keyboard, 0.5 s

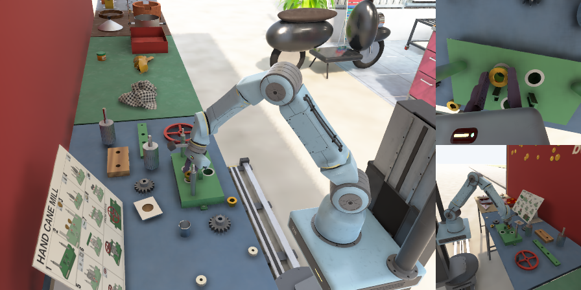R -74 784 971, -33 92 -22, -57 -1 82, 32. Base. Camera 1650, 3 57 82, 100 -5 0

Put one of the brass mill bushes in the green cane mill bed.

> f6 w1 x10
